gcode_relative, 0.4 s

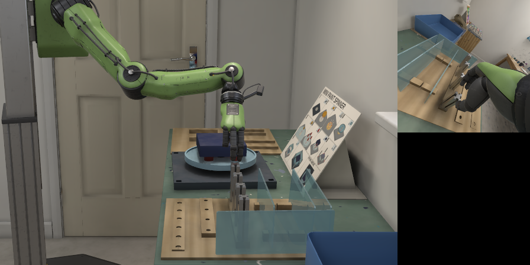R 458 -628 167, 0 0 -100, -35 -94 0, 40, tips 15 19 124, 24 75 126, 6 74 125, -10 40 66. Base. Camera -84 -1987 627, 29 92 -27, 95 -30 1

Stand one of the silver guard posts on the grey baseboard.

G91 G1 X-0.2 Y1.0 Z-16.1 A-0.7 B0.6 C3.4 S39.8
